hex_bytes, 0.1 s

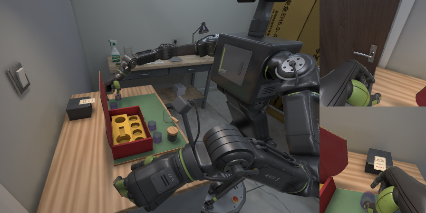R -253 420 725, 4 91 -41, -100 0 -10, 20, tips 15 23 124, 15 72 126, 6 44 74, -10 41 66, -21 39 59. L -68 318 208, -54 67 51, 69 0 73, 14, tips 15 -26 124, 15 -67 125, 6 -44 75, -10 -40 66, -21 -39 59. Base. Camera 502, 1 54 84, 100 -2 0

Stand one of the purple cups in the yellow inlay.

7F580181B800800800A97800800800800800800800800800800800800800800800800800800800800800D94800800800800800800800800800800800800800800800800800800
